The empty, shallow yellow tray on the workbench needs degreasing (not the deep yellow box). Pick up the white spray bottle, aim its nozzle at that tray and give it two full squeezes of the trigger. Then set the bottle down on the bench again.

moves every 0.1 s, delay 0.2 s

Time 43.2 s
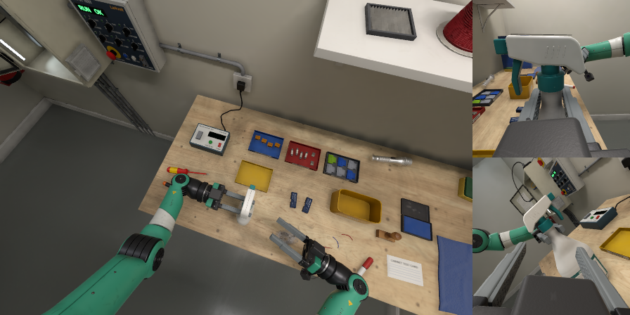C569 R528652252421500561544570557074e536630178 L512654266595500468468494405030e441623236

L500503500501500500520
hold
hold
hold
L498500500
L492500503
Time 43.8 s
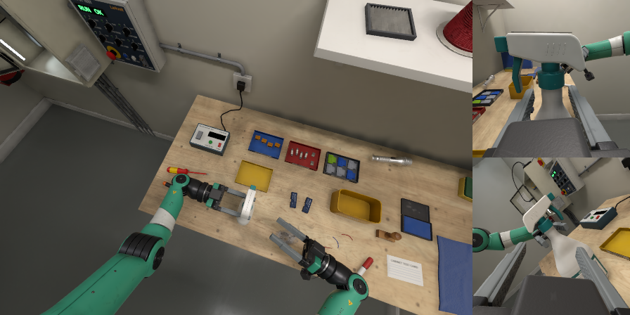C569 R528652252421500561544570557074e536630178 L512655266595500468468495405050e441623237

L482500506
L471500510
L462499513500499500500
L458498513500492501500
L459496512500484500500
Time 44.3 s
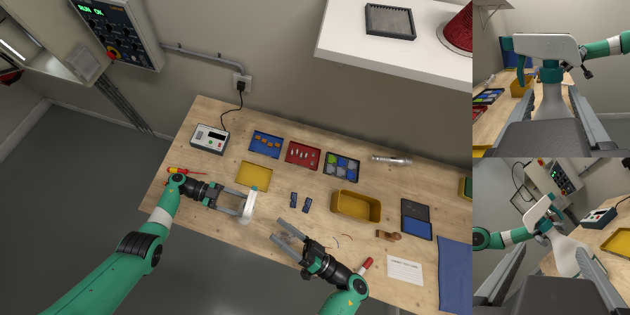C569 R528652252421500561544570557074e536630178 L508655267595500468468495405050e440623238

L464496508500480500500
L470496506500481500500
L481496505500488500500
L490498503
L497499501500498499500
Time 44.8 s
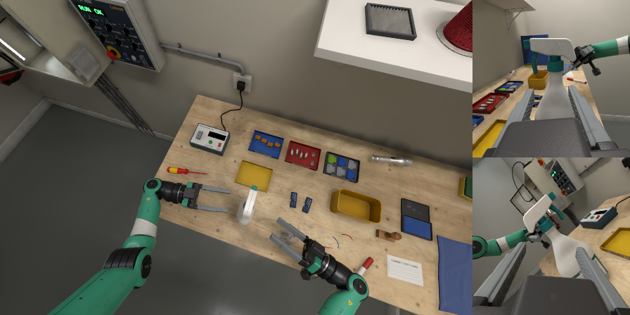C569 R528652252421500561544570557074e536630178 L492654272599501487487495401050e433627228

hold
hold
hold
hold
hold
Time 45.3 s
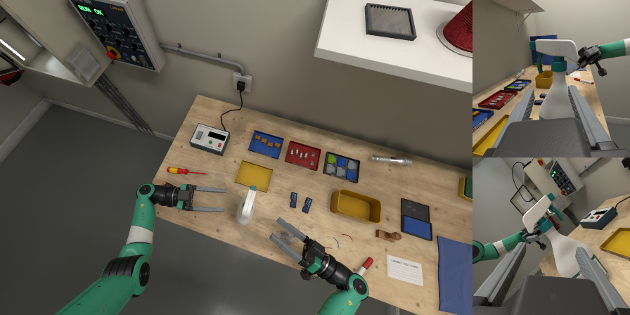C569 R528652252421500561544570557074e536630178 L489653273600500492492495400050e432628224

hold
hold
hold
hold
hold
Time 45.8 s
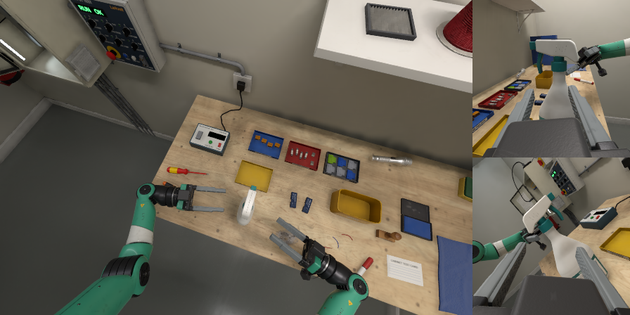C569 R528652252421500561544570557074e536630178 L489653273600500492492495400050e432628224

hold
hold
hold
hold
hold
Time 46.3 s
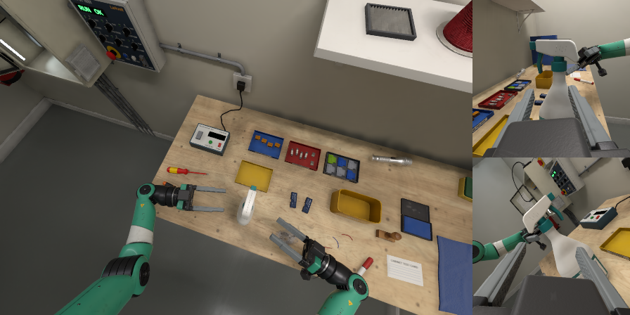C569 R528652252421500561544570557074e536630178 L489653273600500492492495400050e432628224

hold
hold
hold
hold
hold
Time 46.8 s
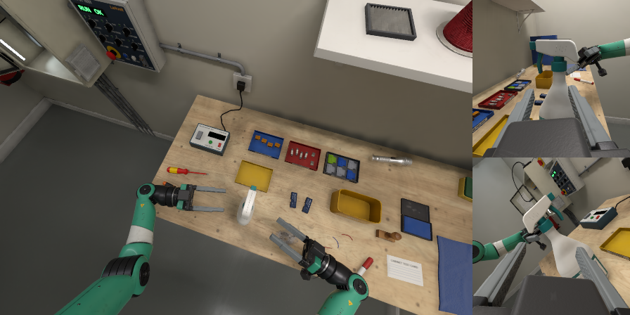C569 R528652252421500561544570557074e536630178 L489653273600500492492495400050e432628224

done
